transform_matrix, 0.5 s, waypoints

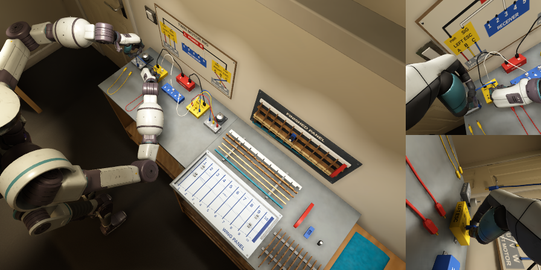R 846 146 45, 74 16 -65, -2 98 22, 0, tips 19 47 152, 25 72 154, 9 56 79. L 779 193 239, 0 0 -100, -100 -1 0, 0, tips 24 -49 134, 28 -65 135, 9 -55 79. Base. Camera 286 -821 1421, 30 31 -90, 70 -71 -1
right matrix: -0.670 -0.016 0.742 0.846 0.152 0.976 0.158 0.146 -0.727 0.219 -0.651 0.045; gripper: 0.000; thumb: 0.019 0.047 0.152; index: 0.025 0.072 0.154; middle: 0.009 0.056 0.079
left matrix: 0.012 -1.000 0.000 0.779 -1.000 -0.012 0.002 0.193 -0.002 0.000 -1.000 0.239; gripper: 0.000; thumb: 0.024 -0.049 0.134; index: 0.028 -0.065 0.135; middle: 0.009 -0.055 0.079
base: 0.000 0.000 0.000

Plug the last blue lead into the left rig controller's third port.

right matrix: -0.672 -0.016 0.740 0.847 0.144 0.978 0.151 0.141 -0.726 0.208 -0.655 0.030; thumb: 0.028 0.083 0.135; index: 0.032 0.033 0.134
left thumb: 0.026 -0.064 0.125; index: 0.031 -0.053 0.128; middle: 0.009 -0.056 0.079
